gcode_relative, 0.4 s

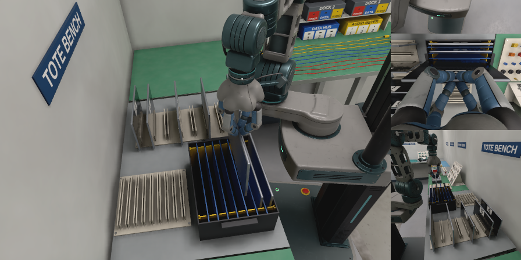R 330 192 287, 1 0 -100, 52 85 0, 9, tips 0 -14 155, 14 0 156, 0 14 156, -14 0 156. Base. Camera 347 710 795, 13 -70 -70, -99 -12 -7

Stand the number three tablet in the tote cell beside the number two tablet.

G91 G1 X-11.6 Y11.4 Z-11.2 A0.0 B0.0 C0.0 S0.0
